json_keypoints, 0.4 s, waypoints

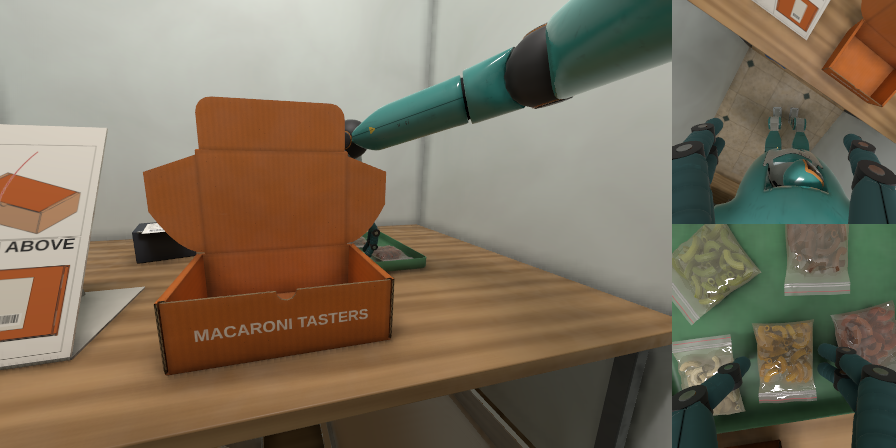R 566 -478 33, 13 -10 -99, -59 -80 1, 74, tips 0 -46 146, 12 45 147, -12 45 147. L 349 41 371, 0 0 -100, 0 -100 0, 126, tips 0 75 145, 12 -74 147, -12 -74 147. Base. Head -44 11. Camera 168 -64 205, 71 -68 -20, -69 -72 0
{"right": {"points": [550.8, -466.1, 151.5, 594.0, -440.7, 32.8, 538.3, -516.1, 33.4], "thumb": [0.0, -45.8, 145.8], "index": [11.5, 45.0, 146.9], "middle": [-11.5, 45.0, 146.9]}, "left": {"points": [349.1, 41.7, 490.6, 349.5, -31.6, 370.7, 349.5, 114.5, 370.4], "thumb": [0.0, 75.1, 145.4], "index": [11.5, -74.1, 146.5], "middle": [-11.5, -74.1, 146.5]}, "base": [0.0, 0.0, 0.000], "head": [-0.761, 0.197]}

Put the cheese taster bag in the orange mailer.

{"right": {"points": [550.3, -466.5, 143.3, 591.1, -444.8, 24.7, 540.8, -512.9, 25.2], "thumb": [0.0, -38.3, 145.8], "index": [11.5, 37.0, 146.9], "middle": [-11.5, 37.0, 146.9]}, "left": {"points": [349.3, 41.7, 490.4, 349.7, -31.6, 370.6, 349.6, 114.5, 370.3]}, "head": [-0.759, 0.197]}
